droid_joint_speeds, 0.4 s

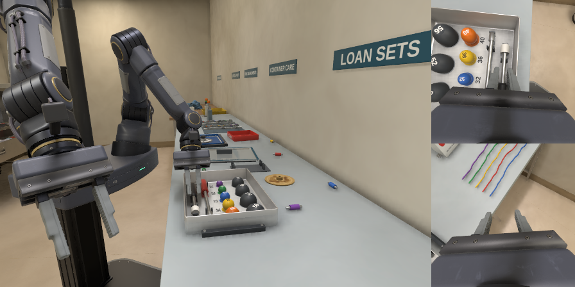R joints -10 26 -47 101 35 14 139, 533 -469 172, 57 -23 -79, -38 -93 0, 51. L joints -59 63 -48 110 100 39 63, 468 -59 54, 29 -48 -83, -86 -51 -1, 17. Torso joints 526. Base. Camera 807 -670 366, -39 89 -24, 92 39 -3

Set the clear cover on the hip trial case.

[0.00, 0.00, 0.00, 0.00, 0.00, 0.00, 0.00, 0.54, -0.08, -0.41, -0.36, 0.27, -0.34, -0.03, 0.34, 0.85, -0.001, 0.000, 0.000, 0.000]
